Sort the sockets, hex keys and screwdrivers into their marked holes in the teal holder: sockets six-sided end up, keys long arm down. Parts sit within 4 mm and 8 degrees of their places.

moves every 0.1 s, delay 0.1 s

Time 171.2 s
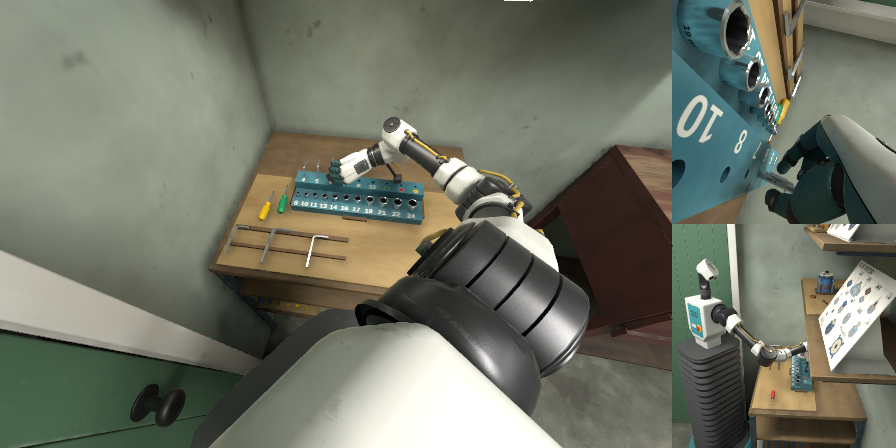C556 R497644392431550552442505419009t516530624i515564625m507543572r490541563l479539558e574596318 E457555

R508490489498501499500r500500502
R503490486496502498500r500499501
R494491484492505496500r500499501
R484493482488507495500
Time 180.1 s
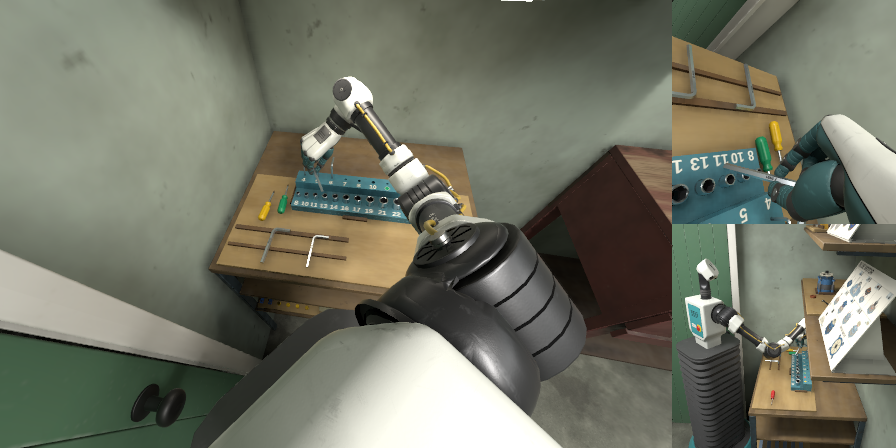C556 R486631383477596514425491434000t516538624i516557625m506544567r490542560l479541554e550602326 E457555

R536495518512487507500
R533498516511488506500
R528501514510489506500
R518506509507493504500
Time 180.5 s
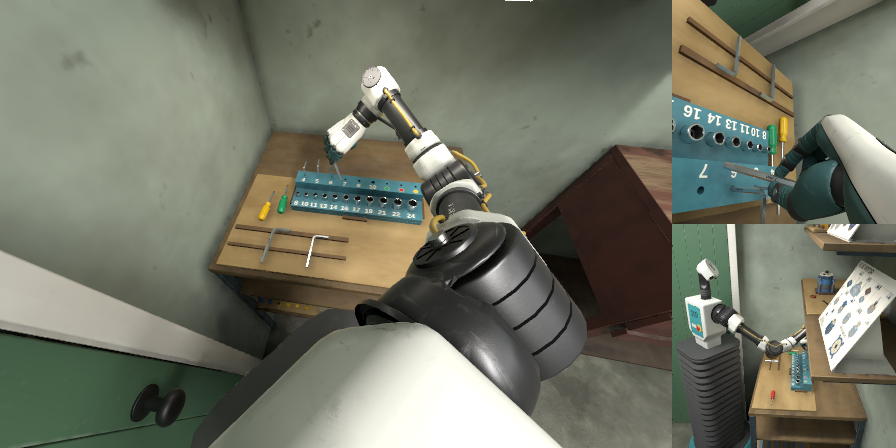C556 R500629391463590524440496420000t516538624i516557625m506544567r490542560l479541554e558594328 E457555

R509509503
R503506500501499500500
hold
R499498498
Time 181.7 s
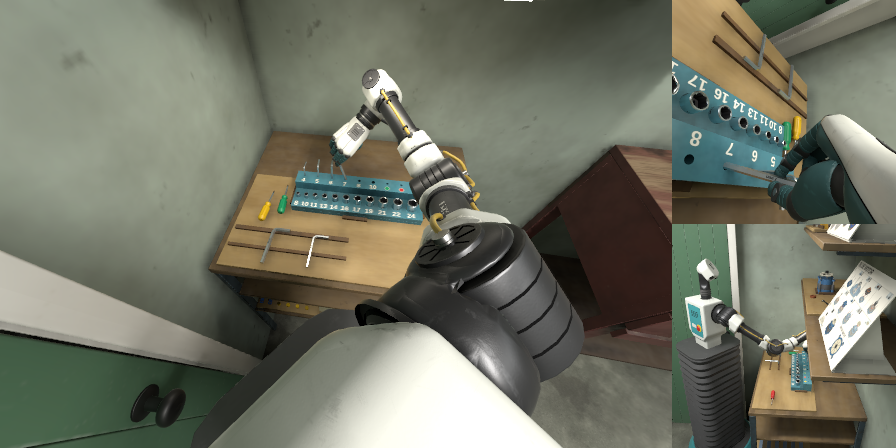C556 R502635395463590524446500416000t516538624i516557625m506544567r490542560l479541554e552595330 E457555

R502500498504500506500
R507498494507500510500
R510497492509500513500
R510497491509499514500t500503500m500499501r500500501
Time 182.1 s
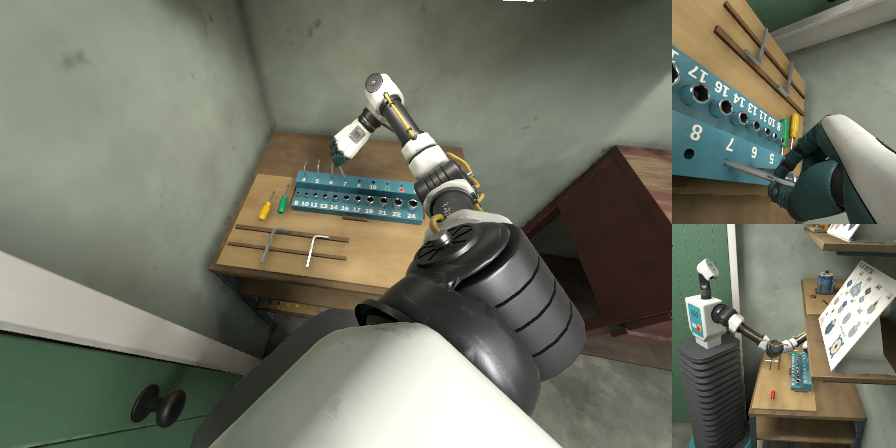C556 R503636395456585528445500416000t516538624i516557625m506544567r490542560l479541554e557595328 E457555

R509498491509499514500t500504499i501495498
R509499492509500513500t500505498r500500499
R509500492508500513500t500507498i501494498m500501499l500500499
R509501493508500513500t500504499i500497499
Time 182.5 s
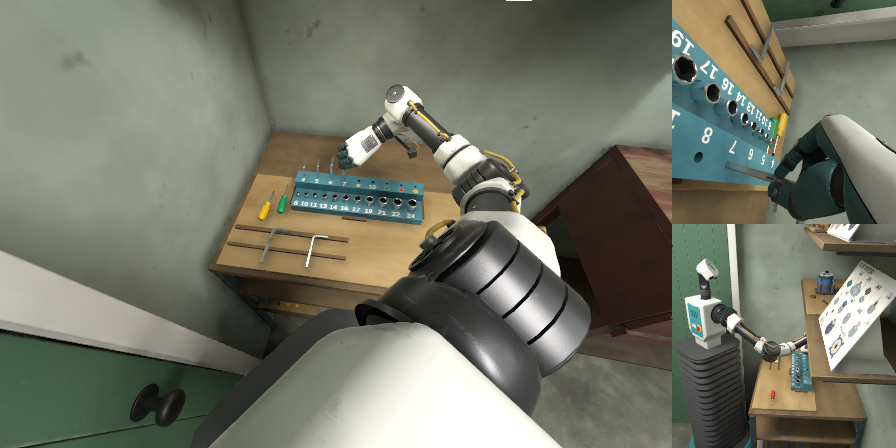C556 R506635393440571538446500416000t516538624i516556625m506543568r490542560l479541554e573589323 E457555

R506502495505500508500
R503502496502500503500m500500501r500500501l501500501
R500501498
hold
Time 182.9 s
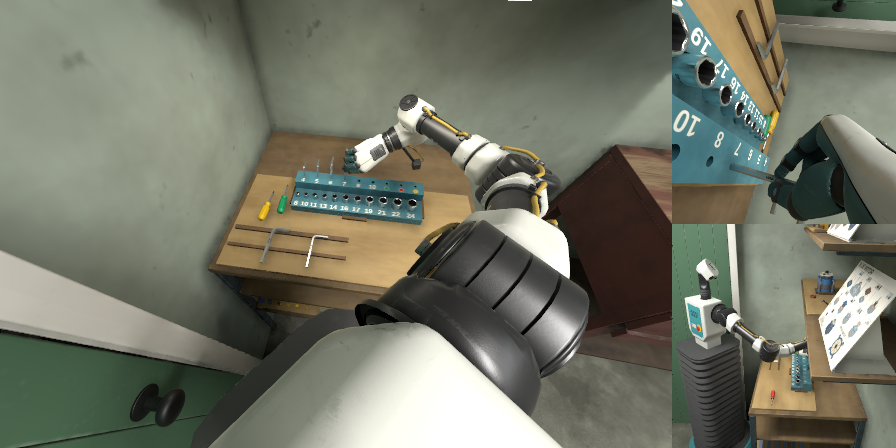C556 R508636391433560543446500416000t515538624i516557625m506544567r490542559l479540554e579584321 E457555

hold
hold
R500503498
R500508498
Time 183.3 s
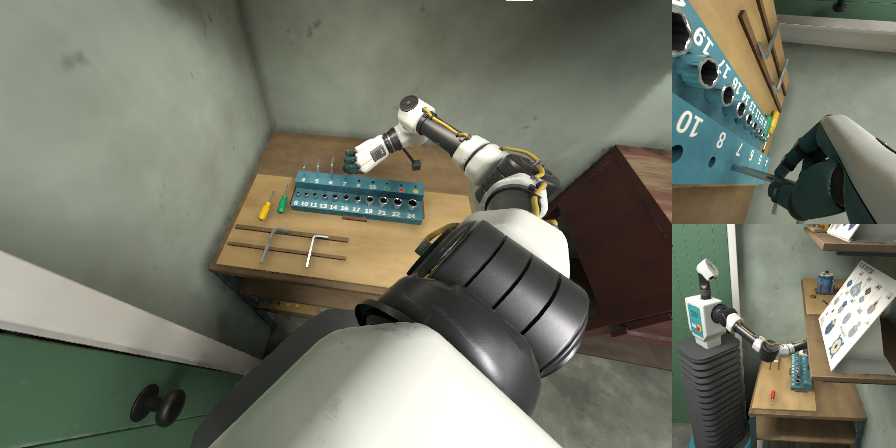C556 R508636391432560543446500416000t515538624i516557625m506544568r490542560l479540555e579585321 E457555

R499511498
R499511499
R499510499
R499508499
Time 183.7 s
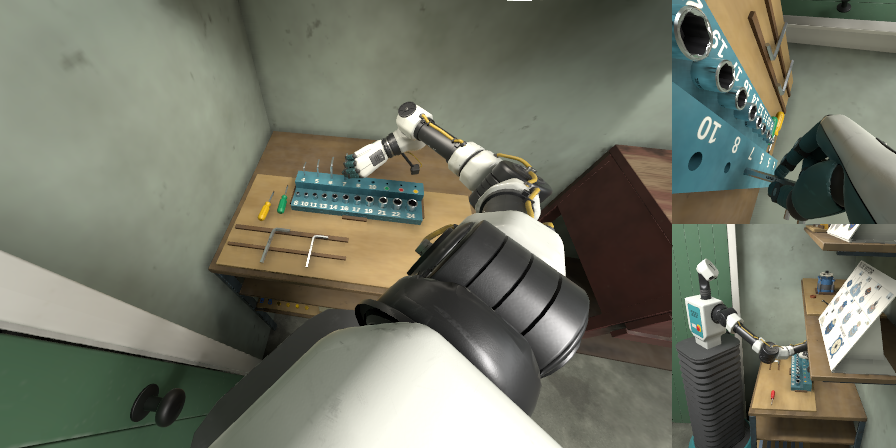C556 R508642391432560543446500416000t515538624i516557625m506544568r490542560l479540555e577589320 E457555

hold
hold
hold
Rt500502500i500498500
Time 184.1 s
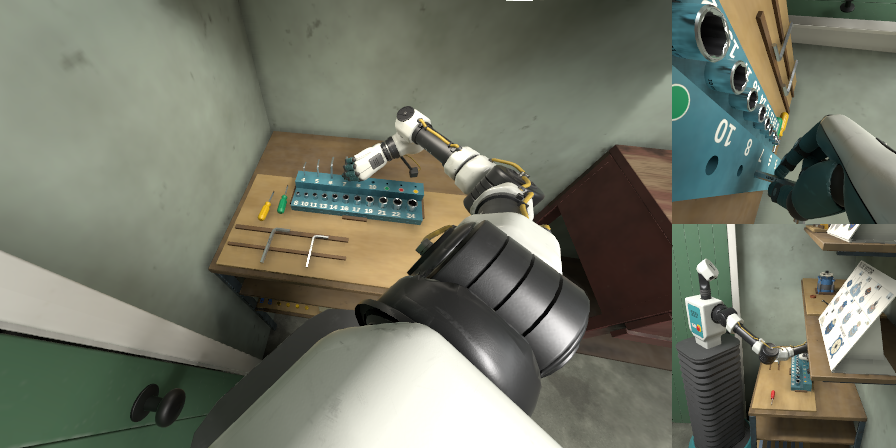C556 R508643391432560543446500416000t515538624i516557625m506544568r490542560l479540555e576590320 E457555

Rt499500500i500499500
Rt500498500i500502500
Rt500496500i499504500
hold
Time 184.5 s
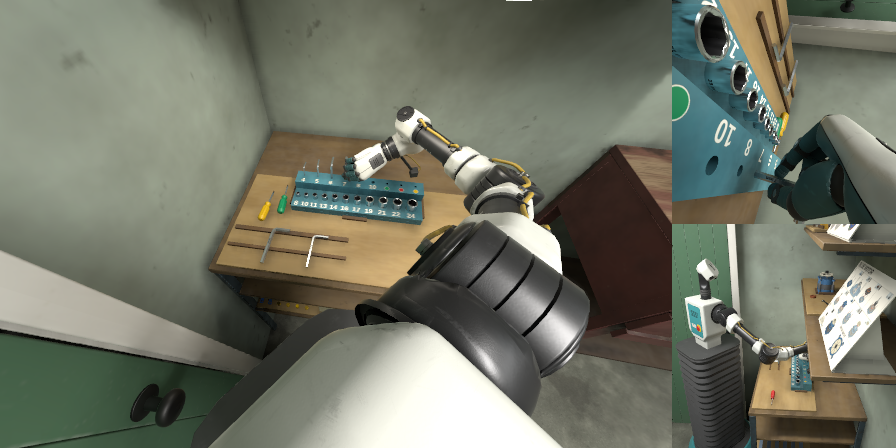C556 R508643391432560543446500416000t515536625i516558625m506544568r490542560l479540555e576590320 E457555

Rt500496500i500502500m500500501r500500501l500500501
Ri500502500m500500502r500499503l500499502
Rm500500502r500498503l500498503
Rm500500502r500499503l500499503
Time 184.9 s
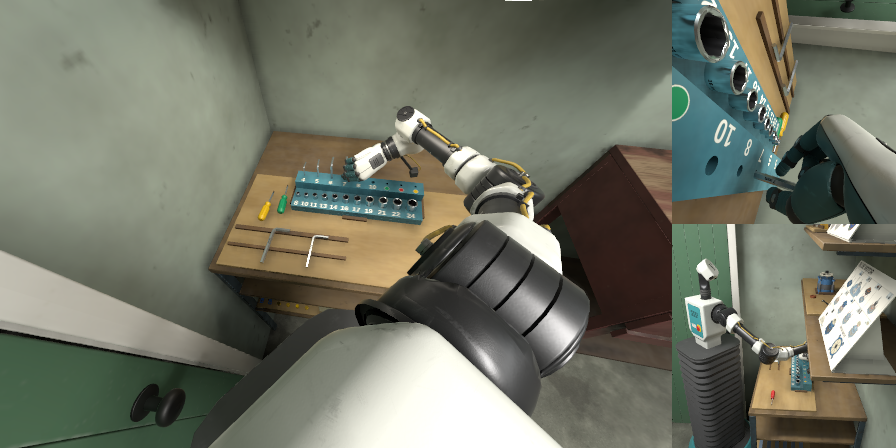C556 R508643391432560543446500416006t515532625i516561625m506544570r490541562l479540556e576590320 E457555

Rm500500502
R503496496m500500502r500500502l500500502
R509491493m500500502
R510488487498501498500
R504489481494504496500m500500501
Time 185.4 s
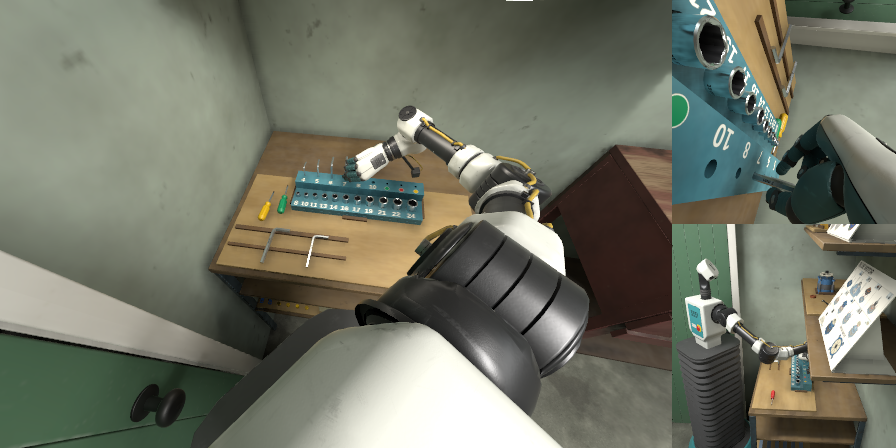C556 R510642390433560543446500416007t515532625i516562625m506544572r490540565l478539559e579587320 E457555

R494492477489506494500m500499501
R485495476487507492500
R481498478486508491500
R480500479486509491500m500500501
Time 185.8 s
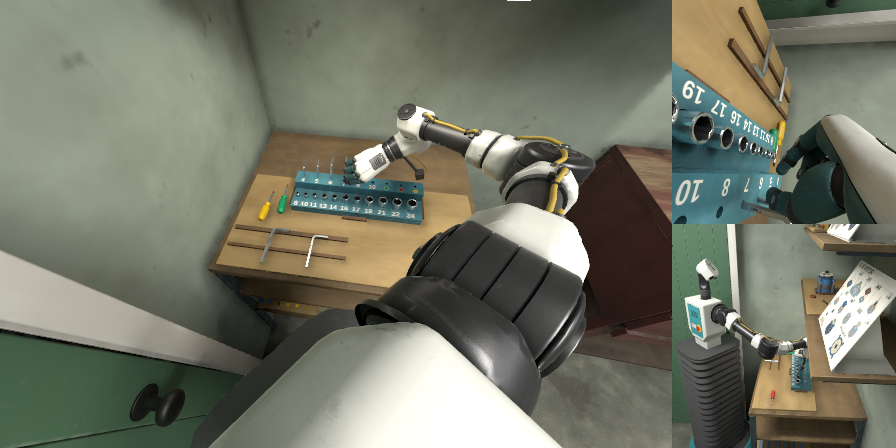C556 R509640382441571539439494421006t515532625i516562625m506544574r490540566l478539560e585575320 E457555

R479500479486509491500
R479501479485508491500
R478501480485508491500
R477502481486509490500
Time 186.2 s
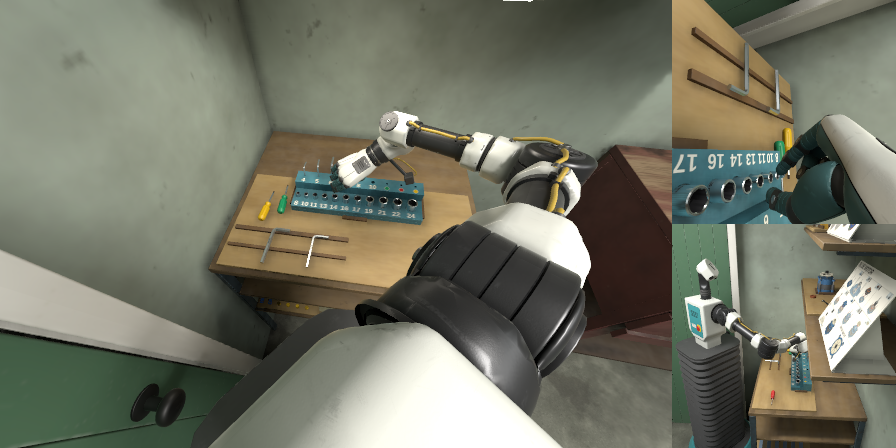C556 R501641372457585529429487431006t515532625i516562625m506544574r490540566l478539560e585578319 E457555

R477502480486509490500
R477502480485509491500
R477502482486509491500
R477503482486509490500
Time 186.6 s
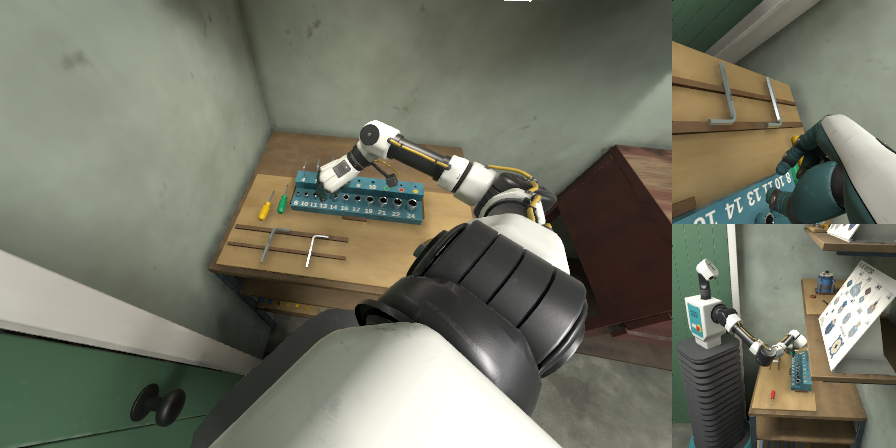C556 R493643364472595515419485444006t515532625i516562625m506544575r490540566l478539560e579593316 E457555

R477504481485509490500
R477504481485508491500
R477504482486508491500
R477504482486509491500
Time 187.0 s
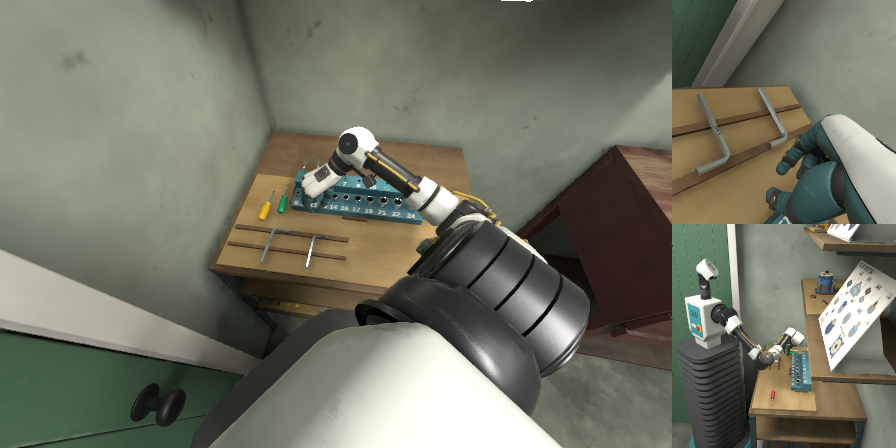C556 R484645355487599497411487457006t515532625i516562625m506544575r490540566l478539560e565609313 E457555

R477504481486509490500
R477504481486508490500
R477504483486508491500
R479504484487508492500
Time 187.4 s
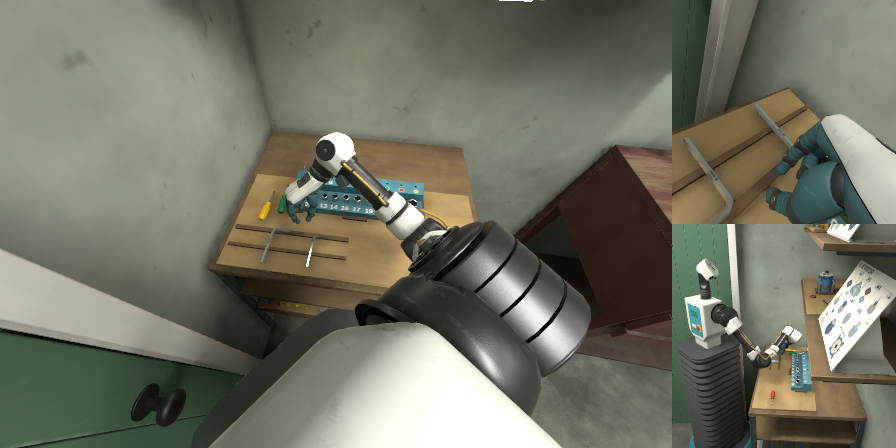C556 R475647347499597477404493471006t515532625i516562625m506544575r490540566l478539560e549619309 E457555

R483504487490506493500
R487502490493504495500
R492500493495503497500
hold
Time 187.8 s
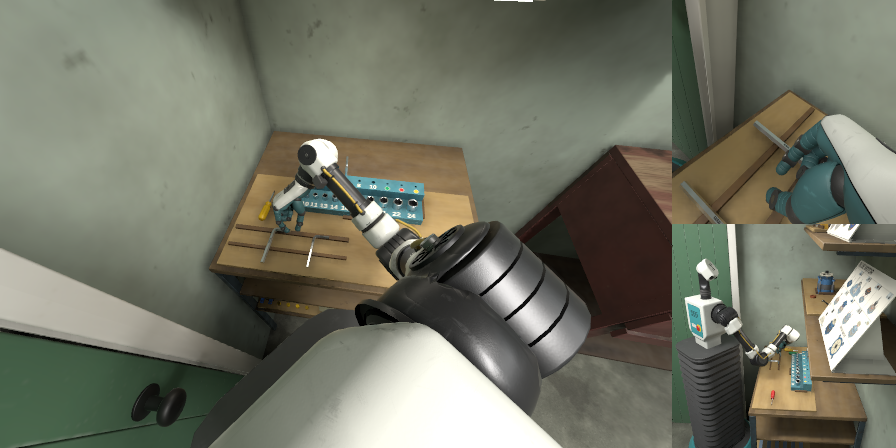C556 R468649341506592462402499481006t515532625i516562625m506544575r490540566l478539560e537623306 E457555

hold
R500499499
hold
B496499499
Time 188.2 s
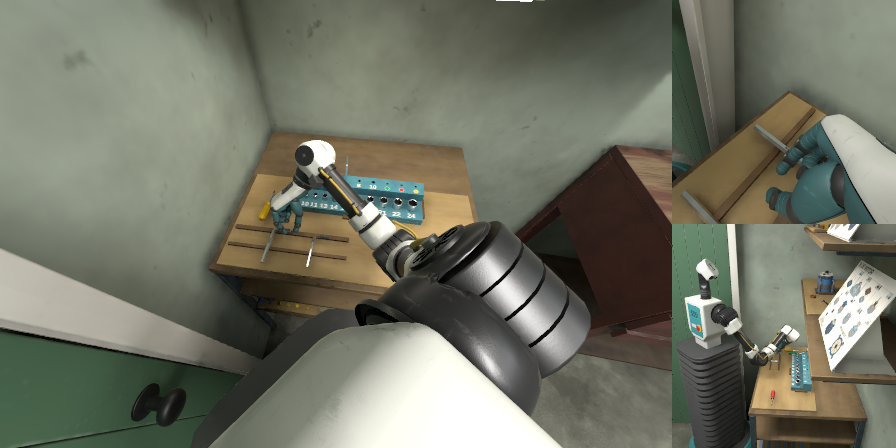C556 R468649340507591460402499482006t515532625i516562625m506544575r490540566l478539560e536624306 E457555

B486496495
B472492491
B462490488
B459489487
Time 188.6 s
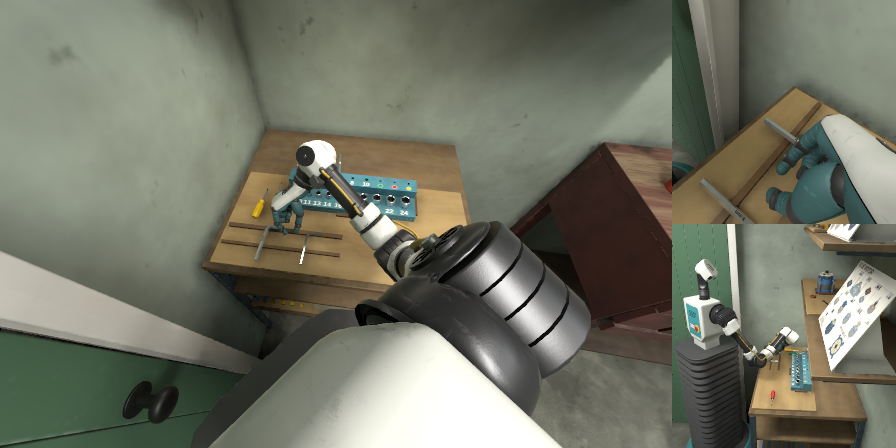C556 R469650339507591460402500482006t515532625i516562625m506544575r490540566l478539560e537623305 E457555

B461489488
B472492491
B488497496
hold
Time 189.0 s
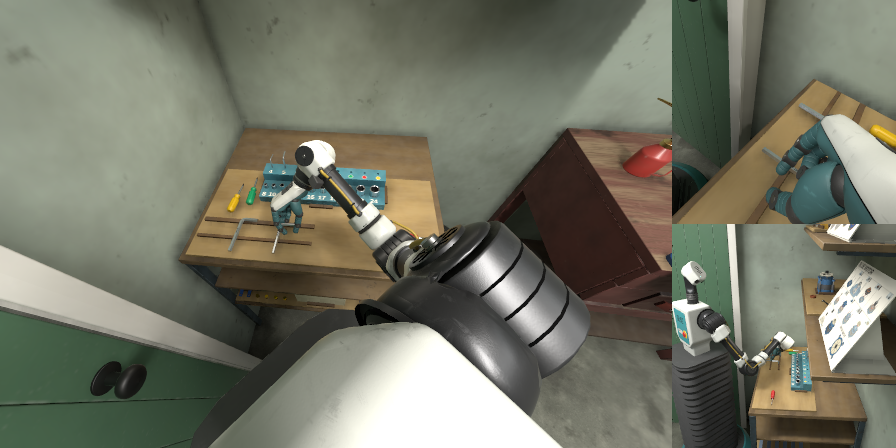C556 R466649341506592460402499482006t515532625i516562625m506544575r490540566l478539560e531624308 E457555

hold
hold
hold
hold
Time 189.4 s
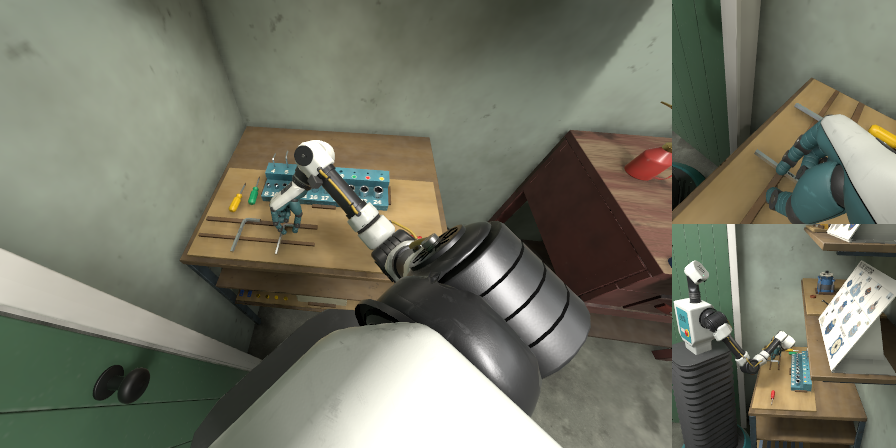C556 R468650340507591460402500482006t515532625i516562625m506544575r490540566l478539560e537624305 E457555

hold
hold
hold
hold
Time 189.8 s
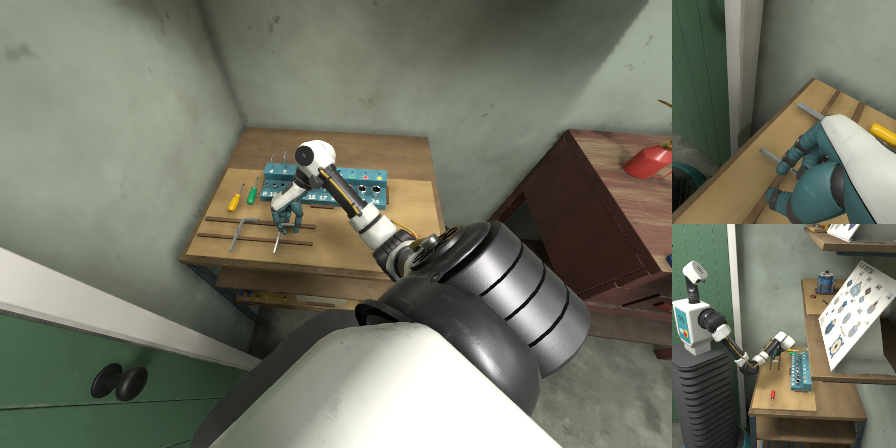C556 R467649340507591460402499482006t515532625i516562625m506544575r490540566l478539560e535624306 E457555

hold
R497493500500502498500
R494489502499504496500
R487491504499507494500
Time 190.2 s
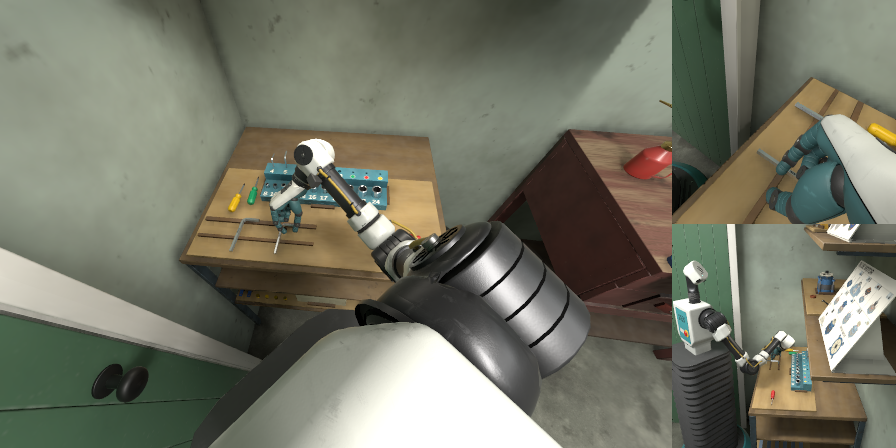C556 R466648341508591459401502485006t515532625i516562625m506544575r490540566l478539560e534623306 E457555

R482497506498509491500
R479502507497511489500
R479506508497512488500
R482508507498511489500
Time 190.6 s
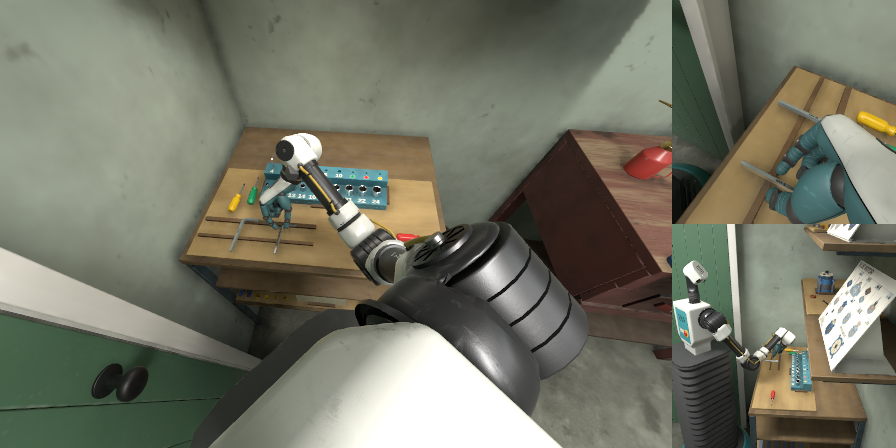C556 R460648344514588454401514498006t515532625i516562625m506544575r490540566l478539560e524623306 E457555

R486510505499508491500
R493511502500505495500
R499511500
R502507499
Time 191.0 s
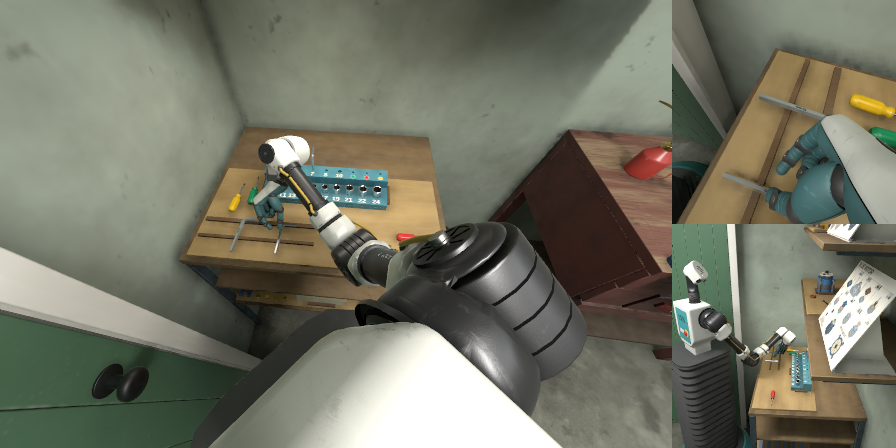C556 R455653346518585451404525508006t515532625i516562625m506544575r490540566l478539560e513622305 E457555

hold
hold
R500498498
hold
R500499498
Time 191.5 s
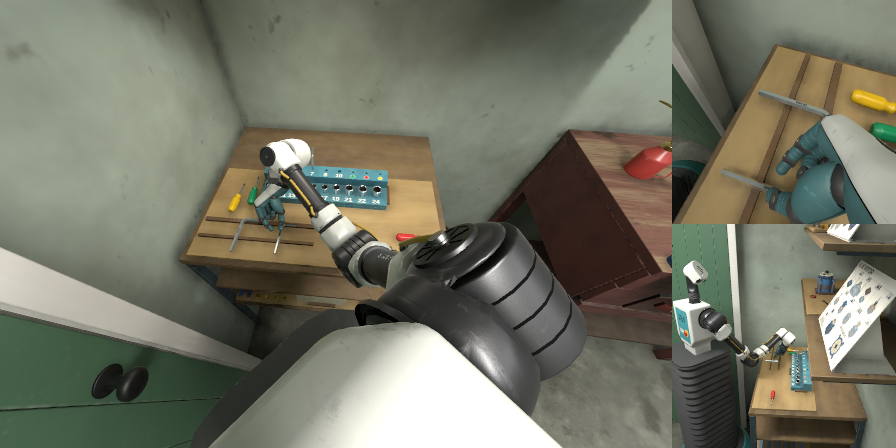C556 R456654346518586451404525508006t515532625i516562625m506544575r490540566l478539560e514622305 E457555

R501503499
R502507498
R503509498
R503510498
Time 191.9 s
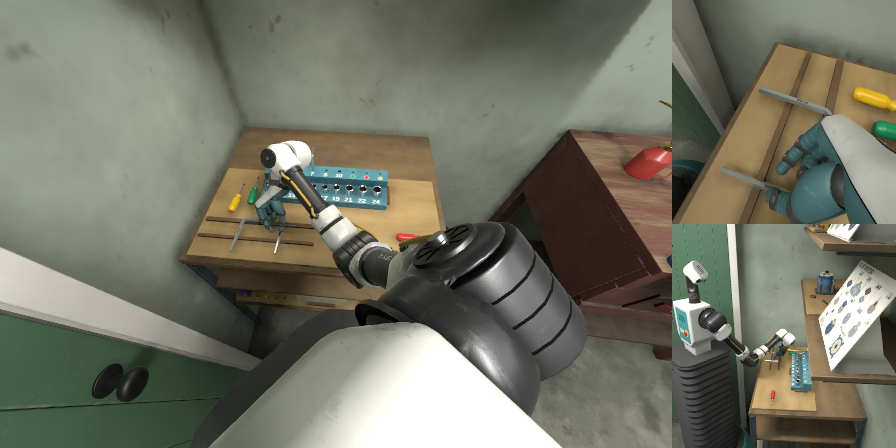C556 R456656346518586451403525508006t515532625i516562625m506544575r490540566l478539560e514623304 E457555

R503509498
R503508498
R502504499
hold
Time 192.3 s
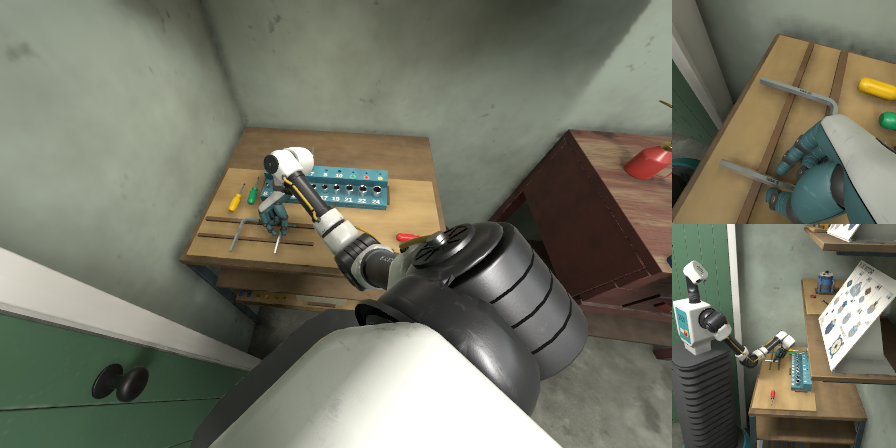C556 R457661345518586451403525508006t515532625i516561625m506544575r490540566l478539560e515624303 E457555

R500500499500500499500
Ri499502501
hold
Rt500506500i500497501
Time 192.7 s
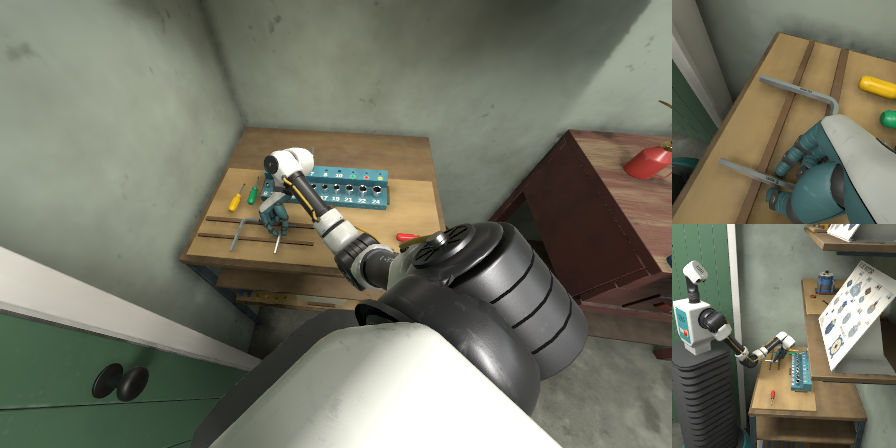C556 R457661346518585451404525508006t515532625i516561625m506544575r490540566l478539560e515623303 E457555

Ri500496500
R501499498t500506500i501494500
R501499498t500500499i501494500
Rt500504499i501496499m500500499
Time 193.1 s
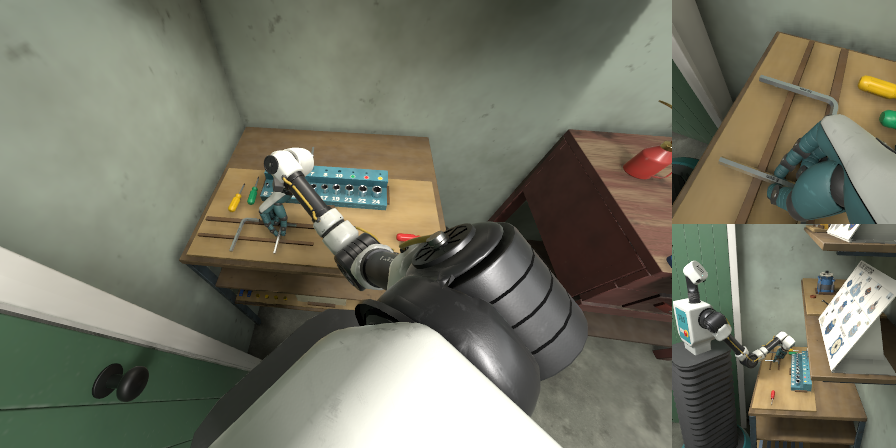C556 R457661346518585451404525508000t515536625i516557626m506544575r490540566l478539560e515624303 E457555

Rt501509497i501493497m500500497r500501498l501501498
Rt501512496i501493496r500500497
Rt501510497i501493497m500500497l501500497
Rt500506499i501495499m500500497r500500497l500500498
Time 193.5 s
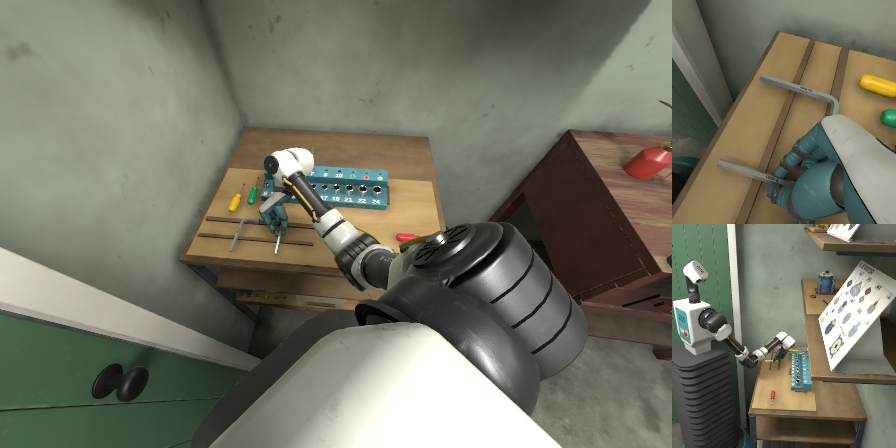C556 R458661345519585451404526508000t516538624i516556625m506544572r490540563l479540558e515624303 E457555

Rt500504499m500500497r500500497l500500498
Rm500500497r500501498l500501498
Ri500494498
hold
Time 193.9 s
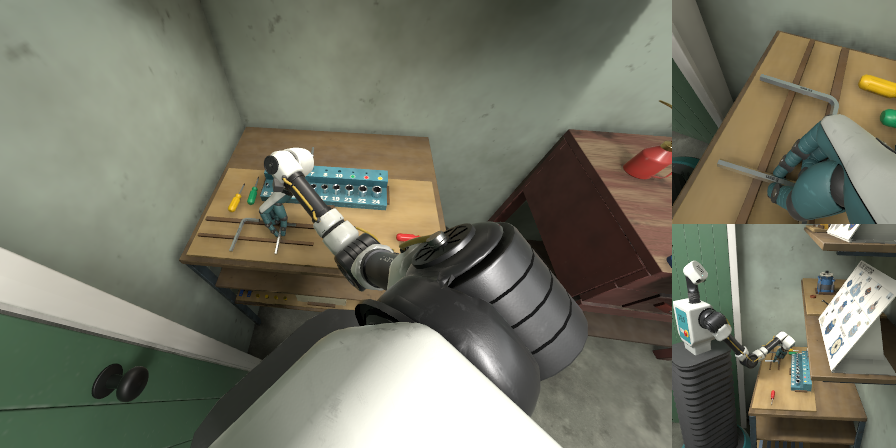C556 R457661345519585451404526508000t516537625i517556626m506544568r490541561l479540555e515624303 E457555

hold
R500497499
R500492499
R500486499
R500484499
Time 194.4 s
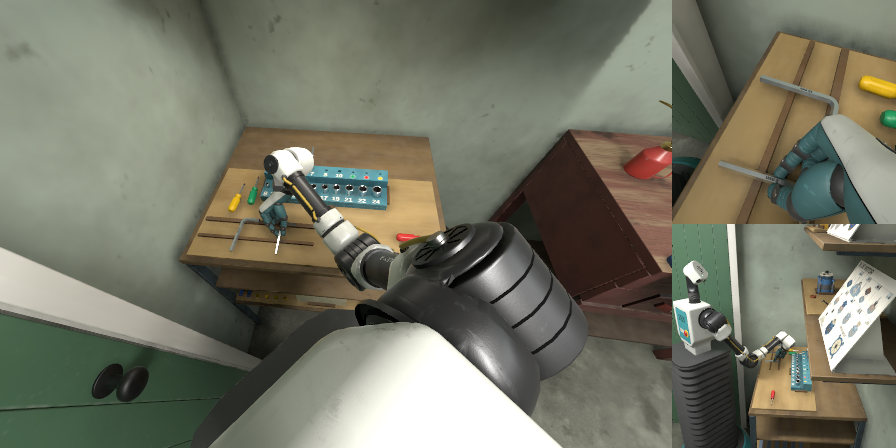C556 R457660345519585451404526508000t515536625i516556626m506544568r491541560l479540555e515623303 E457555

R500486499
R500491498t501507498
Ri501494498
Rt502508498i501493498m500500499r499501499l500500499
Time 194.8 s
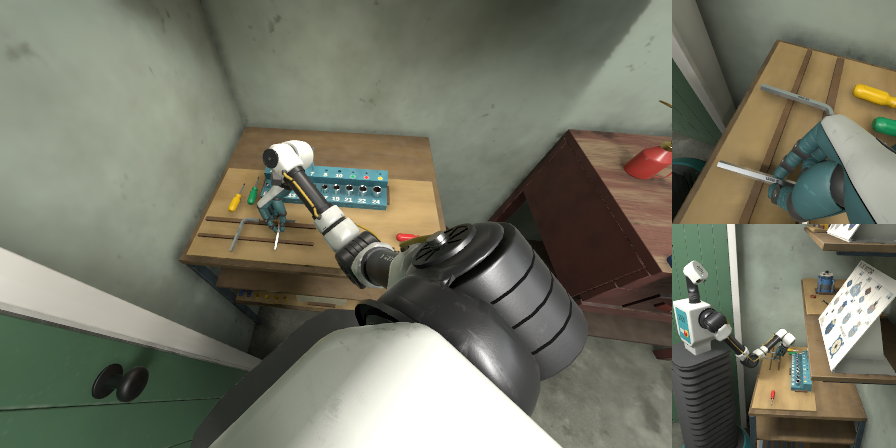C556 R458655345519585452404525508000t515537624i516556626m506544568r491541560l479540555e515623304 E457555

Rt502509497m500500498r499501498
Rt502510497i501492497m500501498l500501498
Ri502491497m500501497r500501498l500501498
R500493500501499501500r500501498l500501498
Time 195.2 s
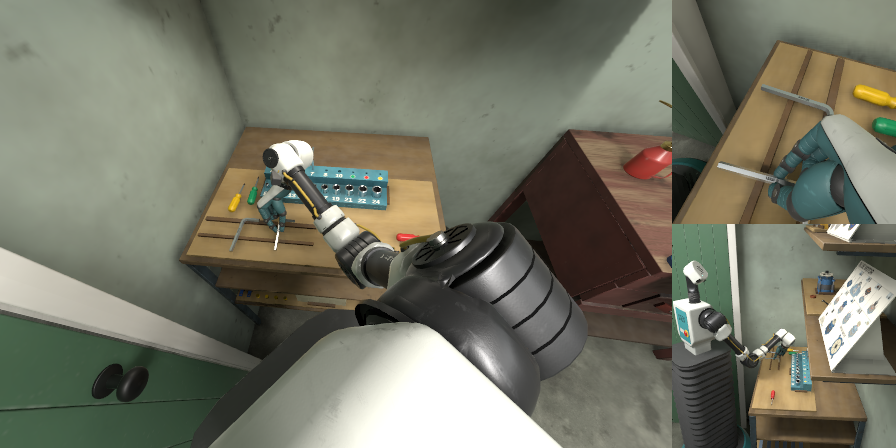C556 R458655345519585451404526508000t515537624i516556626m506544566r490542559l478541553e515623304 E457555

R502486503502497502500m500500498r500501498
R505481509505495503500
R509480514508491505500
R511480517509489507500
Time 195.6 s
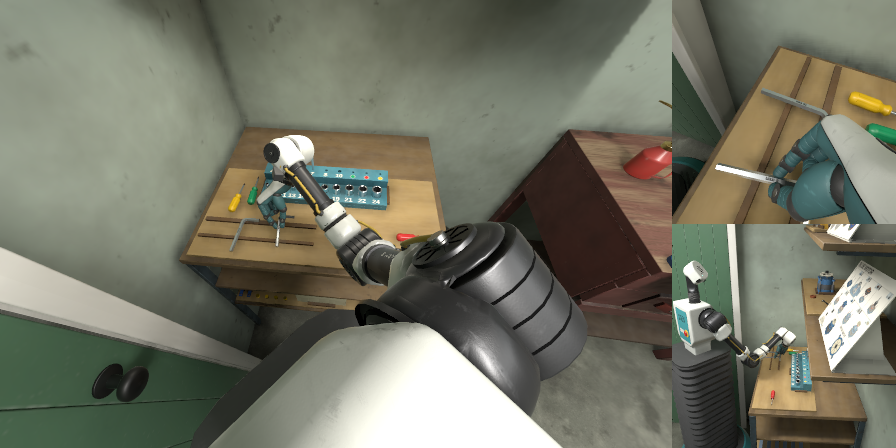C556 R458651347518587455403523505000t515537624i517556626m507545563r490543557l478542551e516622306 E457555

R512482519510488508500
R513483520511487509500
R513485520511487509500
R513486520510487508500
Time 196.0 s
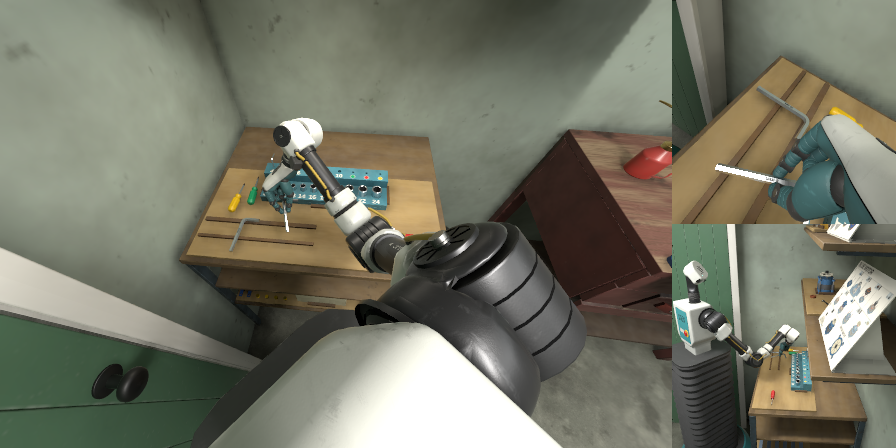C556 R463644356514595471401512490000t515537624i517556626m507545563r490543557l478542551e522619312 E457555

R513486520511487508500
R513487520511487508500
R514487520511487508500
R514488520511487508500
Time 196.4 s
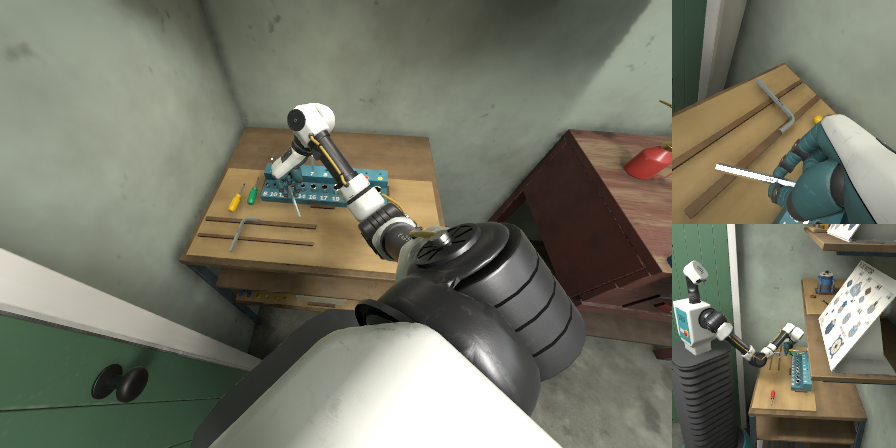C556 R468639366506599488404502472000t515537624i517556626m507545563r490543557l478542551e528614318 E457555

R514488520511487508500
R514489520511487509500
R513489520510487508500t503510497m500500499r500500499l500500499
R513490520511487508500
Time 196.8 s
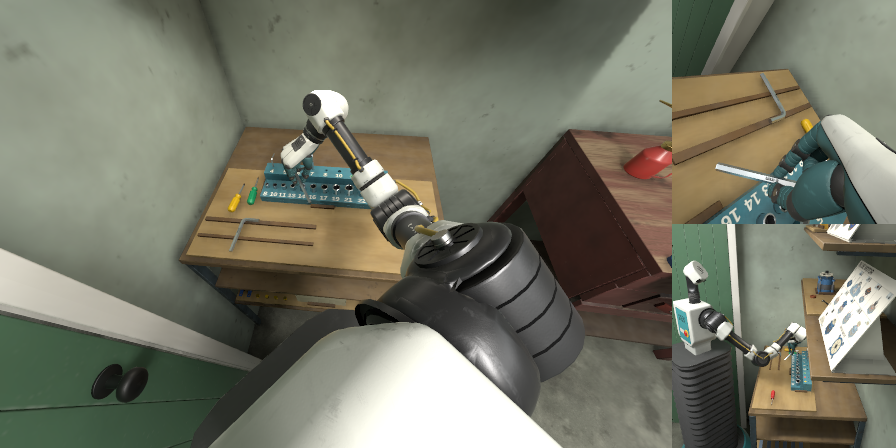C556 R474635376494600504411497454000t515537624i517556626m507545563r490543557l478542551e535609323 E457555

R514491520511487508500
R515491521511487508500
R514491521511487509500
R513492520511487509500
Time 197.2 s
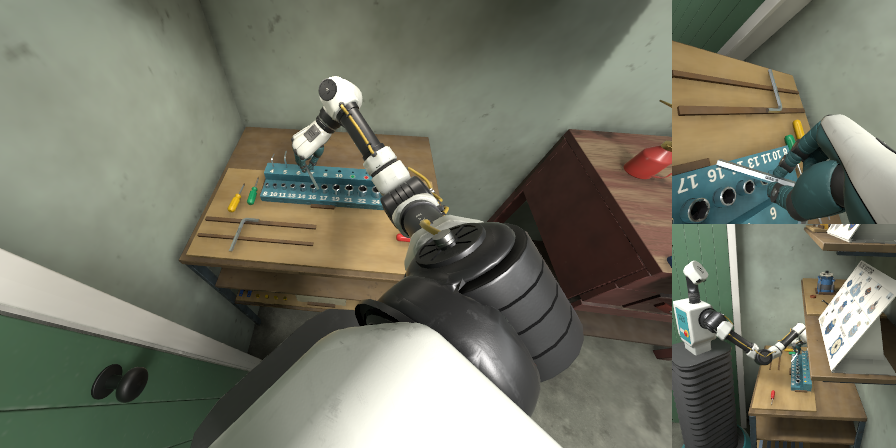C556 R479632386480596517422495437000t516537624i517556626m507545562r490543556l478542551e539604327 E457555

R514493520511487508500t501508498i500492497
R514494521511487508500t501505499i500495498m500500502r500500501l501500501
R514495521511487508500m500499503r500499503l501499503
R513497520511488507500i501496499m500499504r500499503
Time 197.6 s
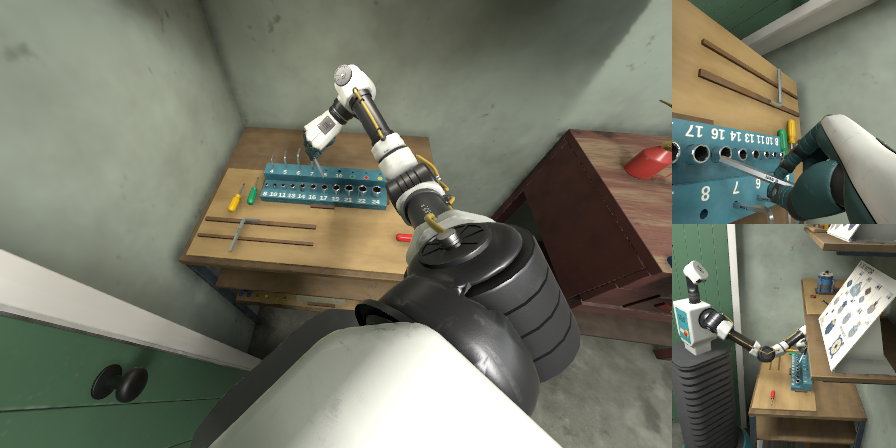C556 R484629396464589526436497423000t516536625i516555626m507545563r490543556l478542551e540598331 E457555

R512499517510489506500r500499503l501499502
R509503512507491505500
R505507506504495503500
R501508501502498501500
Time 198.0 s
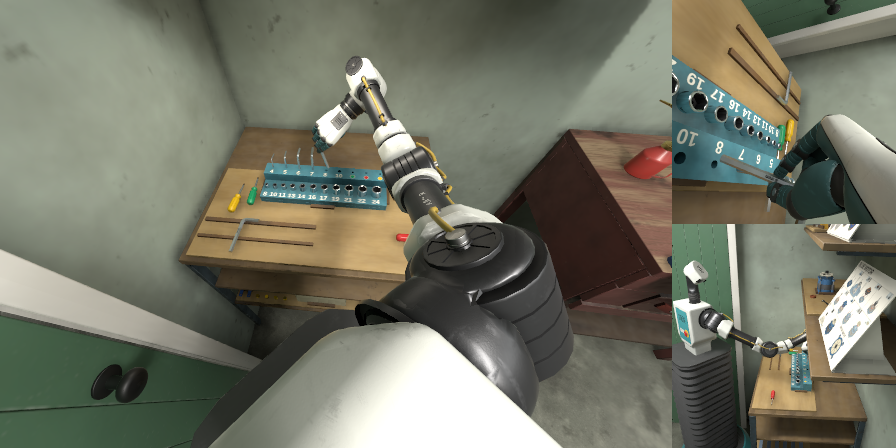C556 R488630404450581530450502414000t516537625i516556626m507544567r490541560l479540554e537591335 E457555

hold
hold
hold
hold
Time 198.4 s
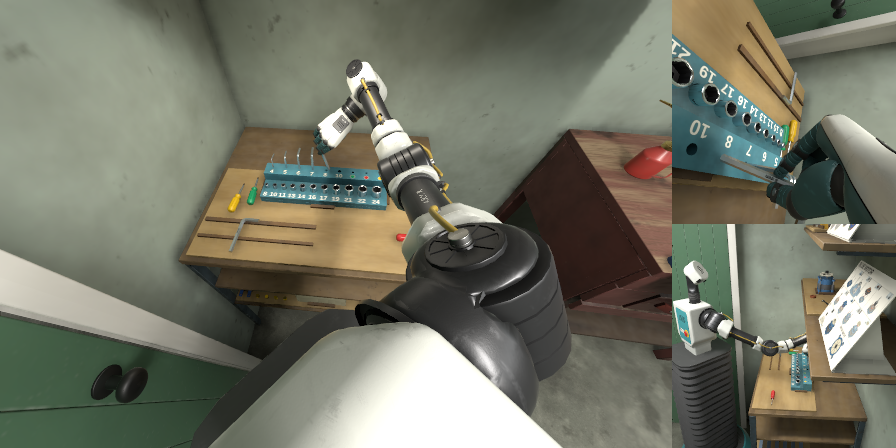C556 R488632405449580531451502413000t516537625i516556626m507544567r490541560l479540554e535591335 E457555

hold
hold
R501498496
Rt499505498m500500501l500500501
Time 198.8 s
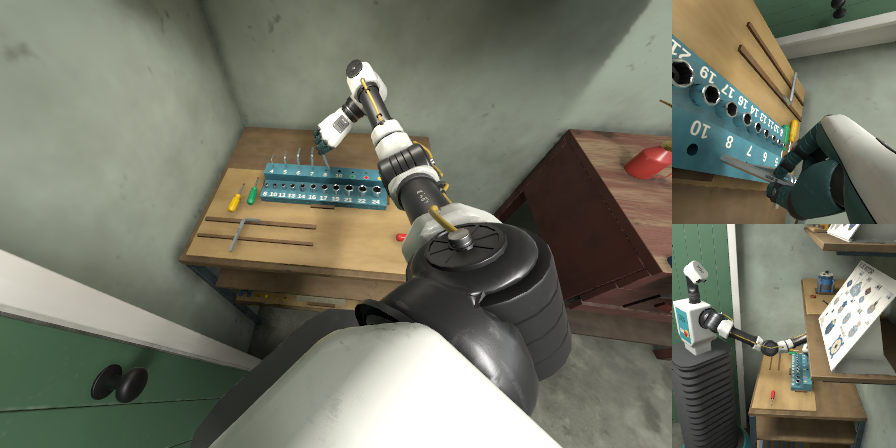C556 R488632405449580531451502413000t516537625i516556626m507544567r490541560l479540554e535591335 E457555

hold
hold
hold
R496498497500500501500
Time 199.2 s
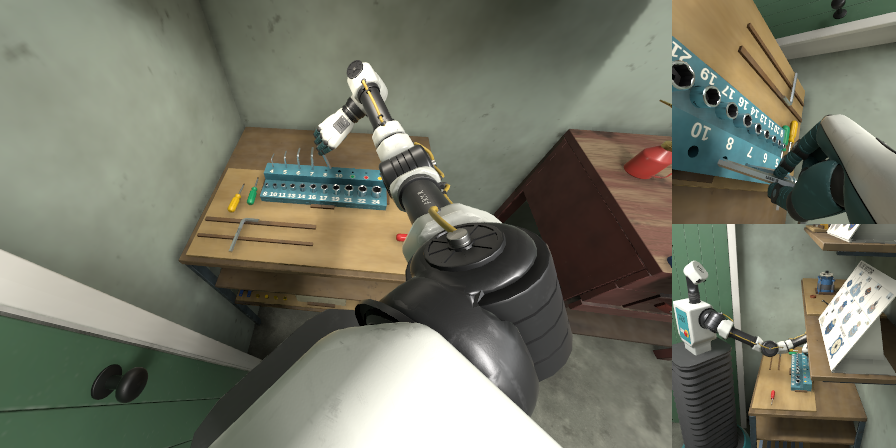C556 R489632405449580531451503413000t515537624i516556626m507544568r490541560l478540555e536591335 E457555

R493500496499501502500
R492502498
R493502500
R494501501
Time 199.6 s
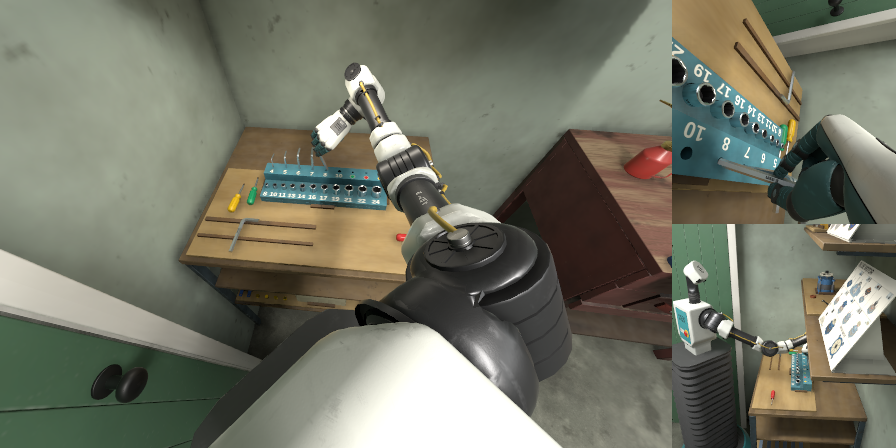C556 R486633405448580530450501413000t515537624i516556626m507544568r490541560l478540555e535591335 E457555

R496502500
R502500497503500505500
R507498494507500510500
R511497492508500513500
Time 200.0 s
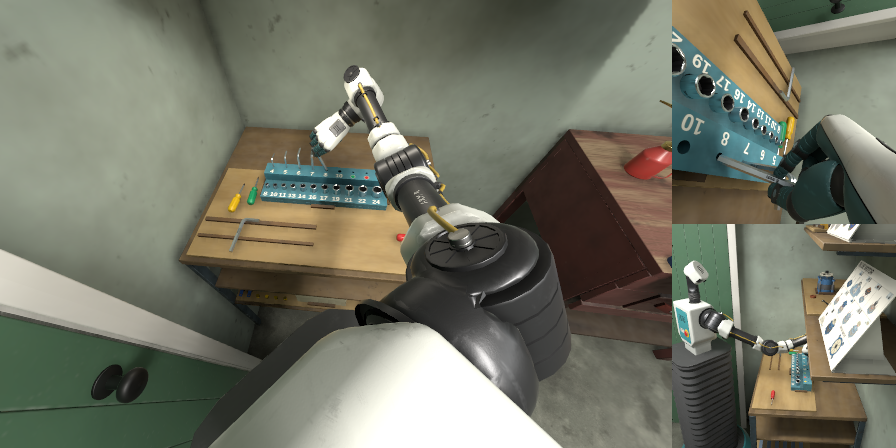C556 R486635405444577532450501413000t515537624i516556626m507544568r490541560l478540555e534591335 E457555

R510497492508500513500t501506499i500494498
R510498492508500513500t502507498i501493497
R509499492508500513500t501505499i501495498
R509501492508500514500
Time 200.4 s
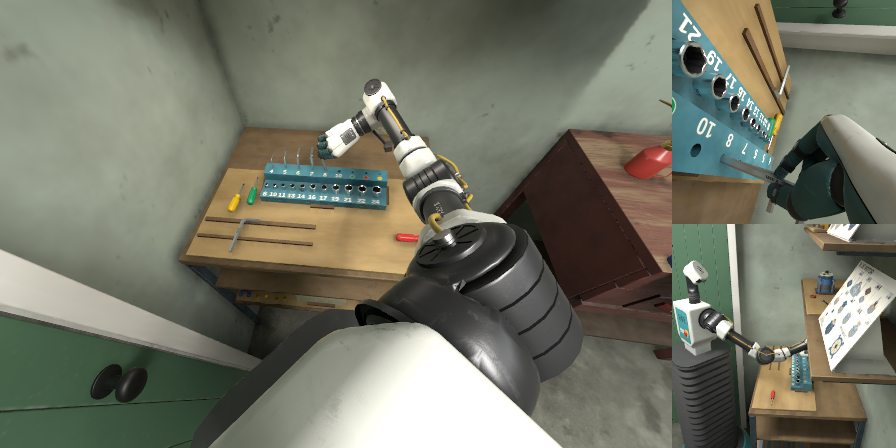C556 R489634403432561540450501413000t516537625i516556625m507544568r490541560l478540555e549596330 E457555

R509502492507500513500
R507502494505500508500
R504502496
Rt500507498i500494498
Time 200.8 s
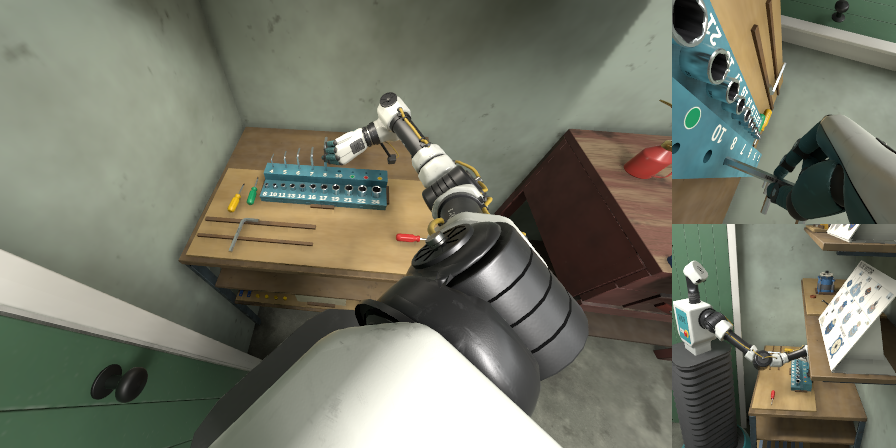C556 R492635401424546545450501414000t516536625i517556625m507544568r490541560l478540555e559597326 E457555

Rt500508498i500493498m500500499r500500499l500500499
Rt500509497m500500498r500501498
Rt501509497i502491497m500500497l500501498
R500499499t501510497r500501498
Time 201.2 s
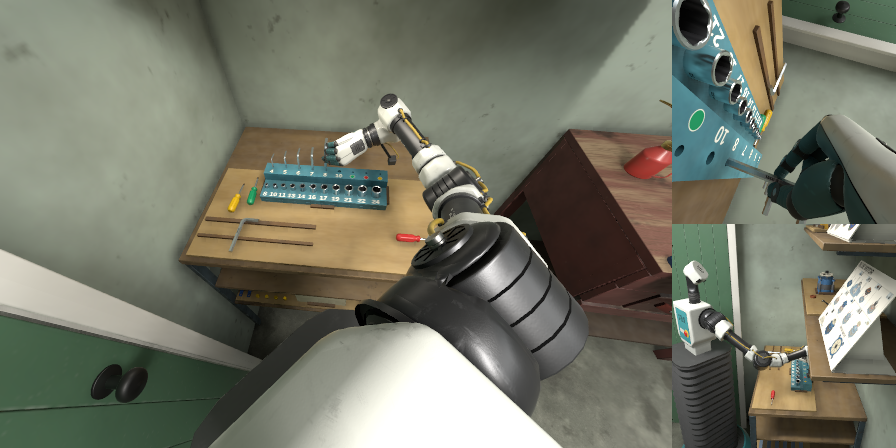C556 R492635401424546545450501414000t516537625i516556626m507544566r490542559l478540554e559597326 E457555

R499503498t501509497m500501498r500501498l500501498
R499508498m500501498
R500511498
R500511499
